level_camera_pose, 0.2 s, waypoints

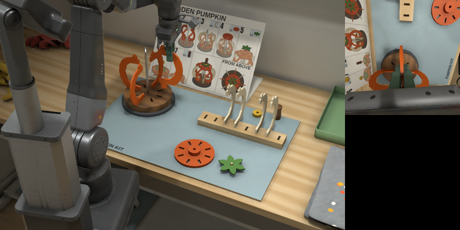R -24 905 1496, 0 100 -1, -34 -1 -94, 5. Camera 1137, -1 61 79, 100 2 0
R494726624500600499466499406005

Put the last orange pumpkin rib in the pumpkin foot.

R489735629500600500456500410000
